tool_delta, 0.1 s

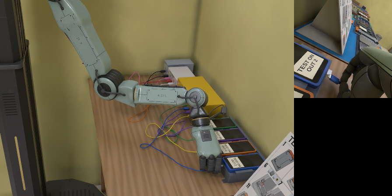R 270 803 922, 12 99 -3, 12 -4 -99, 0, tips 21 48 129, 26 63 131, 8 53 81, -13 50 72. Base. Camera 830, 2 49 87, 100 -5 0

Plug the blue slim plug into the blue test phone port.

R502500493494485500501t503512493i502489493m500500499r500500500 B500500500
